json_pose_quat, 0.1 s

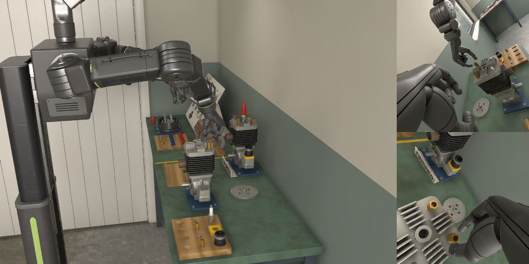R 516 -27 249, -28 -10 -95, 90 31 -30, 11, tips 12 22 105, 13 56 106, 6 36 59, -9 34 52, -18 33 48. L 447 228 313, 12 -29 -95, -35 88 -31, 18, tips 14 -18 90, 14 -60 91, 5 -36 62, -8 -34 55, -18 -32 50. Base. Camera 230 -1392 776, 17 93 -34, 98 -18 -2
{"right": {"position": [0.516, -0.027, 0.249], "rotation": [0.087, -0.576, -0.803, 0.123], "gripper": 0.011, "thumb": [0.012, 0.022, 0.105], "index": [0.013, 0.056, 0.106], "middle": [0.006, 0.036, 0.059], "ring": [-0.009, 0.034, 0.052], "little": [-0.018, 0.033, 0.048]}, "left": {"position": [0.447, 0.228, 0.313], "rotation": [0.031, -0.186, 0.970, -0.154], "gripper": 0.018, "thumb": [0.014, -0.018, 0.090], "index": [0.014, -0.060, 0.091], "middle": [0.005, -0.036, 0.062], "ring": [-0.008, -0.034, 0.055], "little": [-0.018, -0.032, 0.050]}, "base": [0.000, 0.000, 0.000]}

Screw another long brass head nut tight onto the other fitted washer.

{"right": {"position": [0.516, -0.026, 0.248], "rotation": [0.050, -0.315, -0.937, 0.139], "index": [0.012, 0.056, 0.106], "middle": [0.005, 0.037, 0.061], "ring": [-0.009, 0.034, 0.055], "little": [-0.017, 0.033, 0.049]}, "left": {"middle": [0.005, -0.037, 0.062], "little": [-0.017, -0.033, 0.050]}}
